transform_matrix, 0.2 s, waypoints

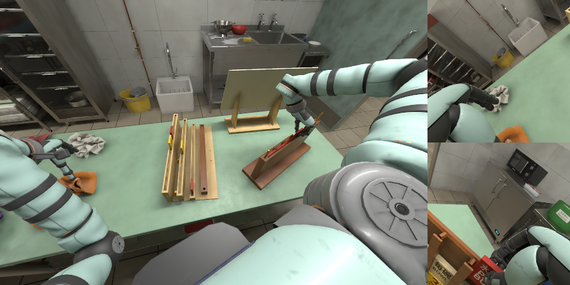R 293 -571 192, 0 -20 -98, -98 -20 4, 3, tips 12 30 104, 19 46 105, 5 46 106. L 484 199 238, 0 0 -100, -100 0 0, 81, tips 13 10 103, 18 -89 104, 3 -90 105. Base. Head -29 46. Camera 107 -41 606, 55 -33 -77, -48 -88 4
right matrix: 0.201 -0.980 0.001 0.293 -0.961 -0.197 -0.196 -0.571 0.192 0.038 -0.981 0.192; gripper: 0.003; thumb: 0.012 0.030 0.104; index: 0.019 0.046 0.105; middle: 0.005 0.046 0.106
left matrix: 0.000 -1.000 -0.003 0.484 -1.000 0.000 0.002 0.199 -0.002 0.003 -1.000 0.238; gripper: 0.081; thumb: 0.013 0.010 0.103; index: 0.018 -0.089 0.104; middle: 0.003 -0.090 0.105
base: 0.000 0.000 0.000
head: -0.499 0.800

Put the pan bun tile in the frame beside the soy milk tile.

right matrix: 0.197 -0.980 0.001 0.293 -0.961 -0.194 -0.196 -0.571 0.193 0.038 -0.981 0.194; thumb: 0.011 0.029 0.104
left matrix: 0.000 -1.000 -0.002 0.484 -1.000 0.000 0.001 0.199 -0.001 0.002 -1.000 0.238
